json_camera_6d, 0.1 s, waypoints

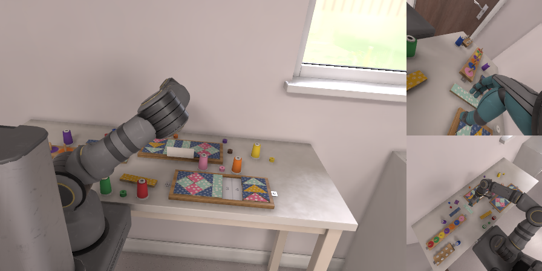R -222 9 986, -8 88 46, -97 -17 16, 40, tips 13 13 104, 20 65 105, 6 66 106. Base. Camera 567, 7 -89 -46
{"arm": {"position": [-0.222, 0.009, 0.986], "rotation": [-0.214, 0.435, -0.875, -0.974, -0.166, 0.156], "gripper": 0.040, "thumb": [0.013, 0.013, 0.104], "index": [0.020, 0.065, 0.105], "middle": [0.006, 0.066, 0.106]}, "base": [0.000, 0.000, 0.000]}

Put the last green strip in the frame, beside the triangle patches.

{"arm": {"position": [-0.282, 0.025, 1.027], "rotation": [-0.005, 0.458, -0.889, -0.997, -0.069, -0.030], "gripper": 0.041, "thumb": [0.013, 0.013, 0.104], "index": [0.020, 0.066, 0.105], "middle": [0.006, 0.065, 0.105]}, "base": [0.000, 0.001, 0.000]}
